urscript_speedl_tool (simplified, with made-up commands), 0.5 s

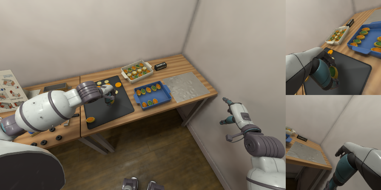R 480 583 317, 10 83 55, 14 -56 82, 86, tips 21 -14 152, 22 130 153, 9 54 93. L -212 617 414, 1 100 -3, -5 -3 -100, 48, tips 22 -24 154, 34 -91 154, 9 -93 154. Base. Head 9 53. Camera 1518, 0 80 60, 100 0 0

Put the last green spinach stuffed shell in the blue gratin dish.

right: speedl(in_tool([0.000, 0.000, 0.000, 0.00, 0.00, 0.00]), a=5)
right: rq_move(71)
right: set_thumb([0.000, 0.000, 0.000])
right: set_index([0.000, 0.000, 0.000])
right: set_middle([0.000, 0.000, 0.000])
left: speedl(in_tool([0.223, -0.067, -0.001, -0.05, 0.01, -0.28]), a=5)
left: rq_move(184)
left: set_thumb([-0.003, 0.001, 0.000])
left: set_index([0.000, 0.000, 0.000])
left: set_middle([0.000, 0.000, 0.000])
set_base([0.000, 0.000, 0.000])
set_head([0.00, 0.00])
